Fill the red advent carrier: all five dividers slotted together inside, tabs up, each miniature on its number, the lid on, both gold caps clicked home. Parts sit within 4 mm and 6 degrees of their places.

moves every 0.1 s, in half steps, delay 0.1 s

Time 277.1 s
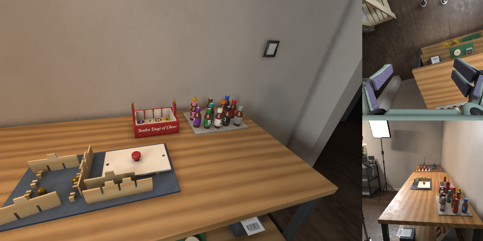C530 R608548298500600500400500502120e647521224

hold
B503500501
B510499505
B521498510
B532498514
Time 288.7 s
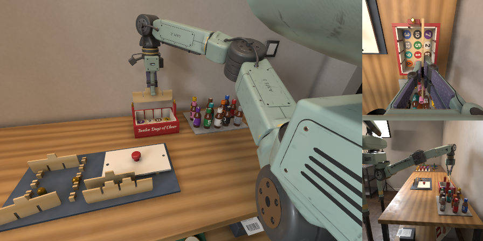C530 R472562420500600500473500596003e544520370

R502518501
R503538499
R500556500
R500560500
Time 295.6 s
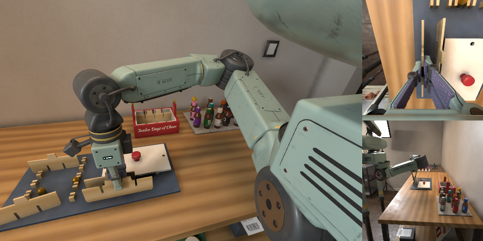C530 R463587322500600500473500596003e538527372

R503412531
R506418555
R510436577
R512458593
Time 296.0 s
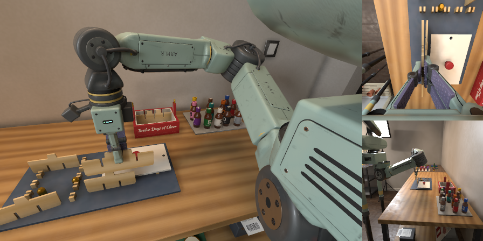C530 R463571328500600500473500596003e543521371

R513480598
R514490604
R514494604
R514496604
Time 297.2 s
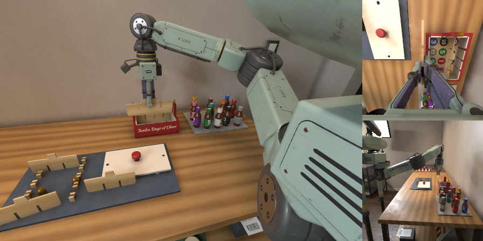C530 R473562396500600499473501596003e557525372

R510496577
R507498551
R500500522
hold
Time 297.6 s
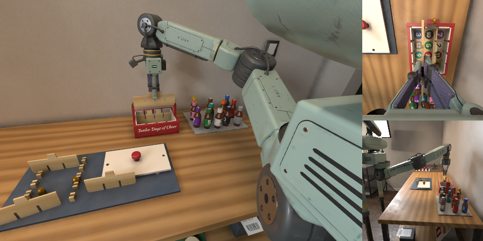C530 R475562410500600499473501596003e553526372

R498500499
hold
hold
R498518499
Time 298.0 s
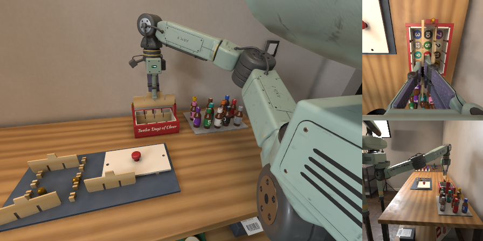C530 R474562410500600500473500596003e553526372

R498538499
R500554500
R500558500
R500548500
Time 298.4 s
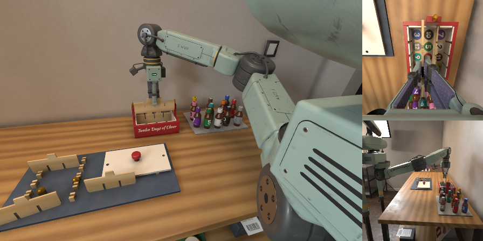C530 R474570410500600500473500596003e554529373

R500536500
R500524500
R500514500
R500510500
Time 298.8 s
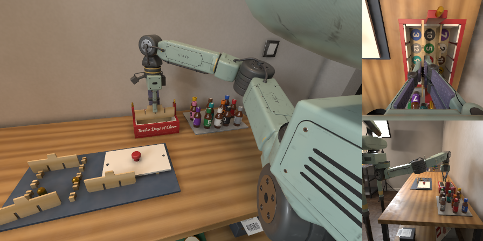C530 R474577410500600500473500596003e555533374

R500512500
R500524500
R500536500
R500544500
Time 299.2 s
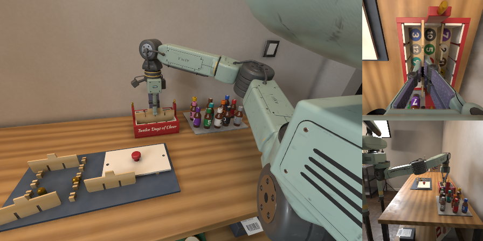C530 R474581410500600500473500596003e556535374

R500544500
R500526500
R501508498
hold
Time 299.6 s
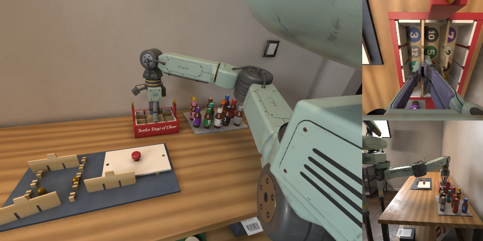C530 R474588410500600500473500596003e557538375

hold
R500500500500500500516
hold
hold
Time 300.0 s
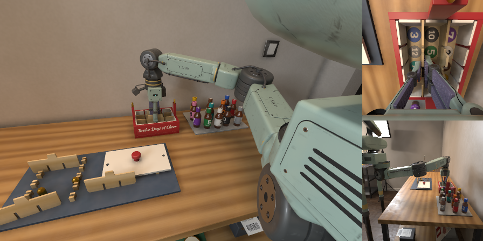C530 R474588410500600500473500596009e557538375

hold
hold
hold
R500494500
R500464500
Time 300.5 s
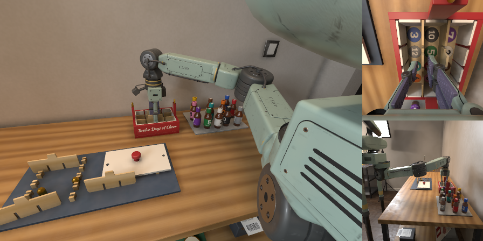C530 R474588410500600500473500596022e557538375

R499432494
R493424471
R486438442
R480468416
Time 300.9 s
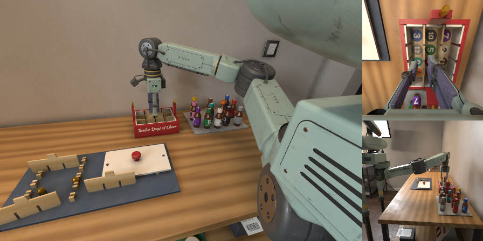C530 R474577408500600500473500596022e556533374

R475494401
R473506397
R473510394
R473510394
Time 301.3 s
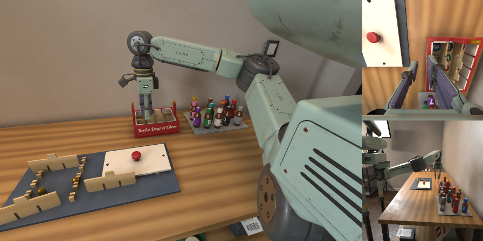C530 R469574388500600501473499596022e557529373

R474510396
R474508396
R474508393
R474508396
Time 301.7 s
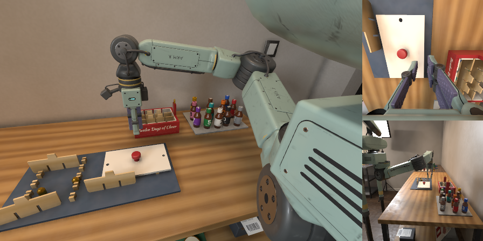C530 R463576366500600501473499596022e553527373

R473508397e457496500
R474510396
R473510397
R479508413
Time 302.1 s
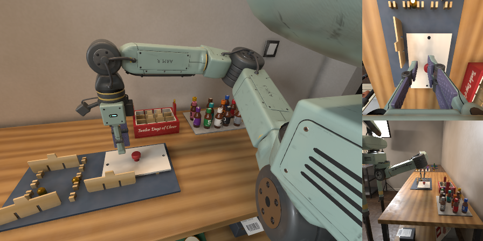C530 R458578343500600501473499596022e543525372

R484504434
R490502464
hold
R500500500
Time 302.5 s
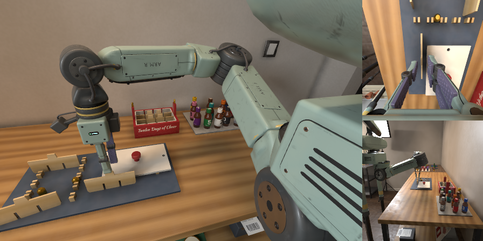C530 R454579329500600501473500596022e535523370

hold
R500502500500498500500
R500514500
R500528500
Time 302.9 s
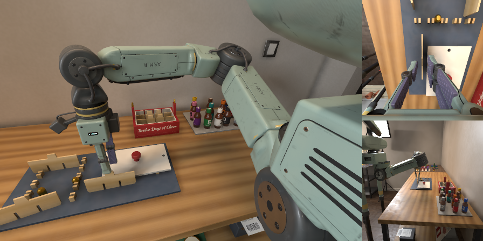C530 R454579329500600500472500596022e535523370

R501532498
R501530498
R500518500
hold
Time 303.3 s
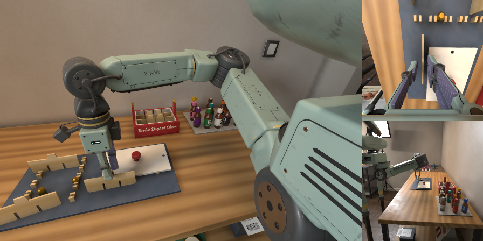C530 R454585329500600500472500596022e534525371

hold
hold
R500500500499500502478
hold
hold
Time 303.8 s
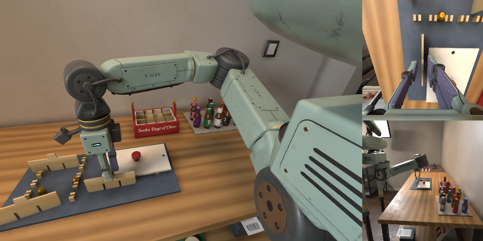C530 R454586329500600500472500596020e534526371

hold
hold
hold
hold
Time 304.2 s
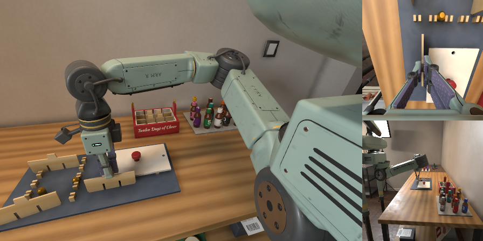C530 R454586329499600500472500596003e535526371

hold
R500484500500494500500
R501456503500484500500
R502440516500474500500
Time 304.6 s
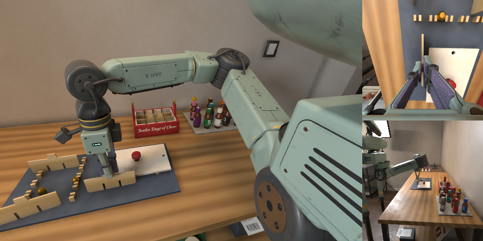C530 R454585329499600500470500596003e535526371

R502442533501468498500
R502456547501464498500
R501474556500462500500
R502488564500462500500
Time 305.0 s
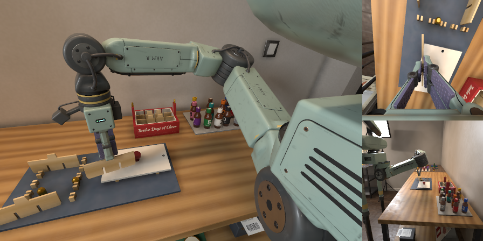C530 R455574333500600500453500588003e537524371

R501492573500462500500
R499492579500462500500
R502492583501462498500
R503494582503464499500e515504503
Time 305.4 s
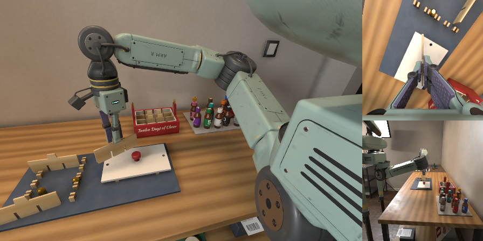C530 R455571350500600499428501569003e540529373

R503492582502462501500e518488498
R503492577502462501500e514490497
R503492577502462501500
R505494578502462501500
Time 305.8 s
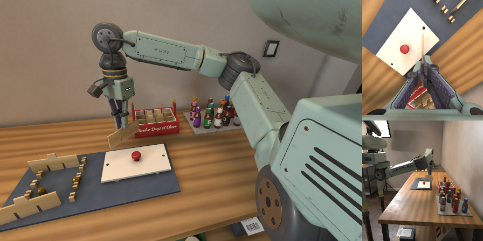C530 R455569365500600499414500550003e543528373

R508496578500462500500e506494499
R512496583501462498500e506482495
R513496584502462501500
R515498585502462501500
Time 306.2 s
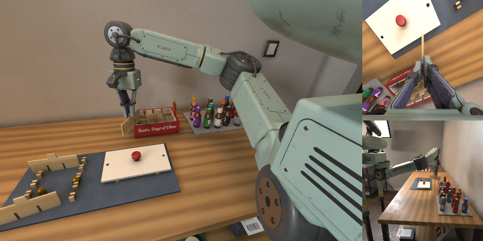C530 R457568384500600499402500521003e544528373

R518500584502462501500
R518500580503462499500
R518500577503462499500
R514506565501466498500
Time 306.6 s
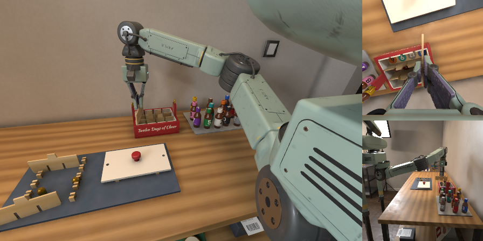C530 R461568402500600499400500494003e543530374

R510518543500472500500
R504520522502480501500
R501512506
hold
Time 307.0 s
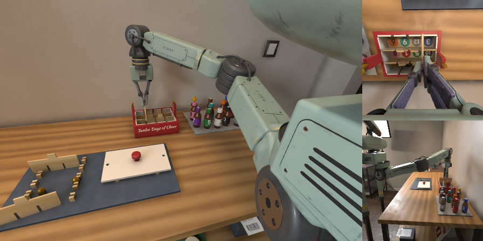C530 R463570412500600499404500473003e542532374

hold
hold
R500508500
R500516500
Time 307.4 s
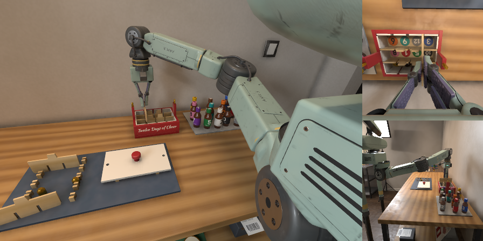C530 R463571412500600500404500472003e542532374

R499518502
R499514502
R500510500
R501512498
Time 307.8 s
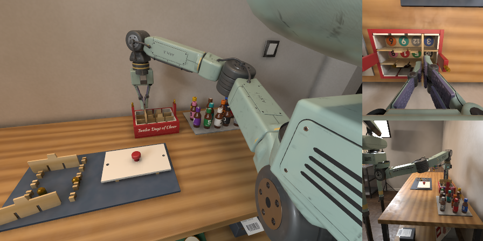C530 R463574412500600500404500472003e542534375

R500524500
R500538500
R500544500
R500542500500502500500
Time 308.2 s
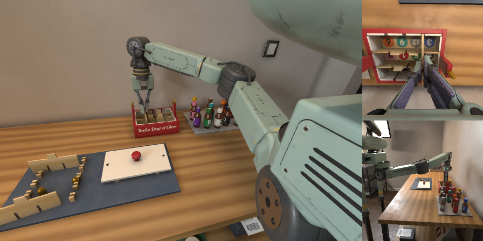C530 R463579412500600500404500472003e543536375

R500526500
hold
hold
R500500500500500500516
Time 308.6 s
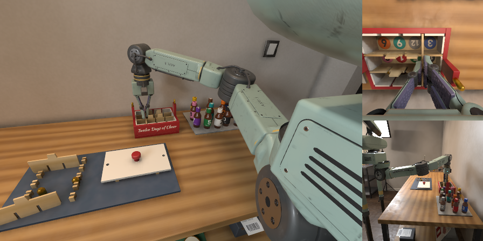C530 R463585412500600500404500473003e544539376

hold
hold
hold
hold
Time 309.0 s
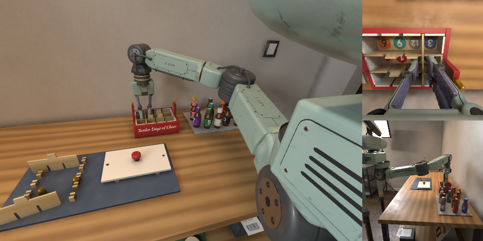C530 R463585412500600500404500473022e544539376

hold
R500494500
R500466493502510501500
R501436484504520501500
R504436459504530501500
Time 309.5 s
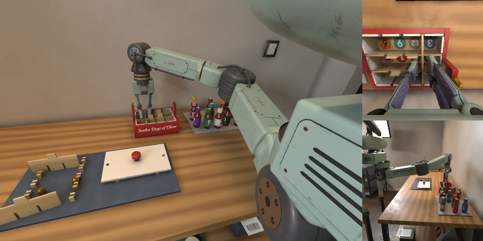C530 R463582412500600500403500476022e544538376

R504460430504534501500
R500486411504532501500
R491498400503530499500
R482506406502530497500
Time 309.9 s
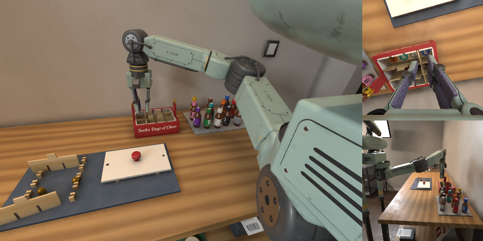C530 R463573399499600504400499498022e549531374

R470506417502530497500
R457506418504532498500
R447506411504534498500
R442506407502532497500
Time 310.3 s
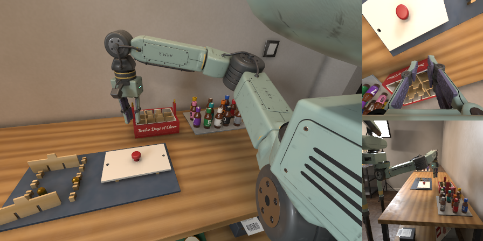C530 R457574380502600507402501521022e545528373

R440504406502532497500
R441506409504534498500
R441504409504534498500
R444504411504532498500
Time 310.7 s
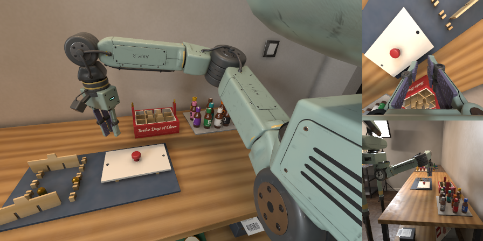C530 R445575360507599509410502544022e529524370

R442504407504532498500
R440506406504534498500
R442506410504532498500
R442506410504532498500
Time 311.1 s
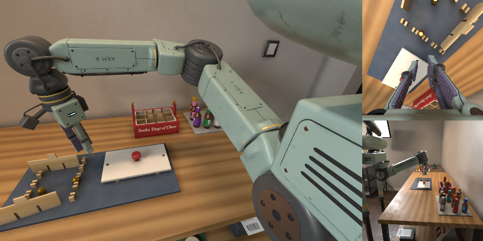C530 R432576340511599510423502564022e511521362

R442504407504532498500
R441504409504532498500
R444504411504532498500
R452506424504528501500
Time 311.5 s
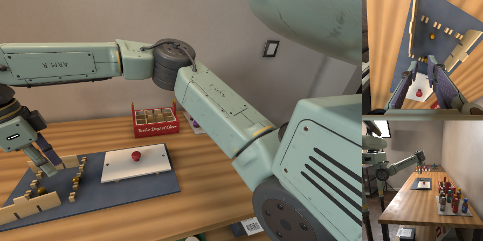C530 R422577324516598510438502579022e493521350

R463504441503522499500
R479502467
R493500488500504500500
hold
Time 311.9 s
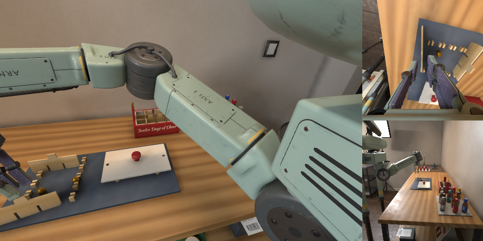C530 R412578308519598509454501589022e483522340

hold
R500512500
R500522500501500503500
R502526501
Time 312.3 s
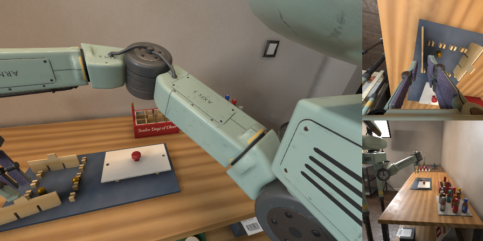C530 R412579308519598509454500589022e483522340

R500524500
R501516498
hold
hold
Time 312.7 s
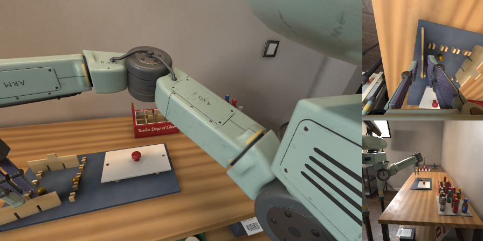C530 R412583308518598510455500589022e483524342

hold
R500498500500500500478
hold
R500500500
hold
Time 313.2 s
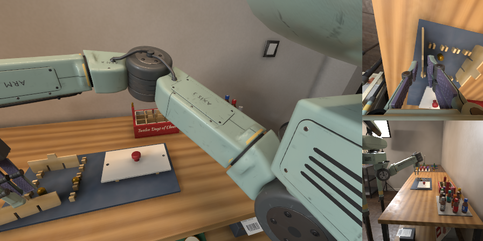C530 R413583308518598510455500589019e483524342

hold
hold
hold
hold
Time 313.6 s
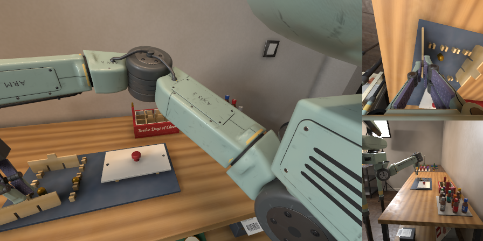C530 R413583308518598510455499589003e483524342

R501482506500496500500
R505450513500488500500
R518440531500480500500
R530458552500474500500
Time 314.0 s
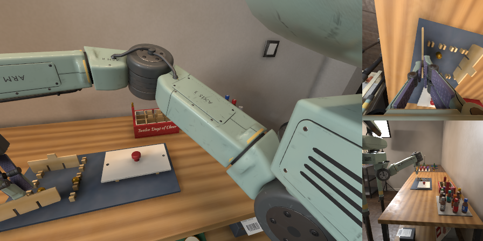C530 R413579310517598510451500587003e484522342

R541480571500472500500
R548486586499470497500
R553486594499470497500
R554486592500470500500
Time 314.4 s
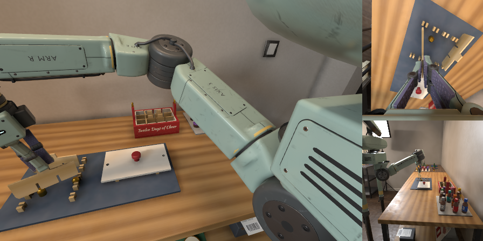C530 R421572324515598514434499575003e495518351

R554486595500470500500
R552486591501470498500
R552486594501470498500
R553486594501470498500
